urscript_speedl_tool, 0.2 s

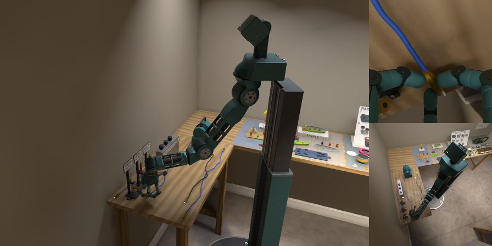R -186 1049 1296, -12 99 -8, 8 -7 -99, 16, tips 0 -16 136, 15 9 136, -13 7 136. Base. Camera 1930, 0 43 90, 100 -1 0

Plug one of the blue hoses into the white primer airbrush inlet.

speedl(in_tool([0.174, 0.062, -0.020, -0.05, 0.14, 0.59]), a=5)
rq_move(254)
set_thumb([0.000, 0.007, -0.003])
set_index([-0.009, -0.006, -0.006])
set_middle([0.005, 0.000, -0.003])
set_base([0.000, 0.000, 0.00])
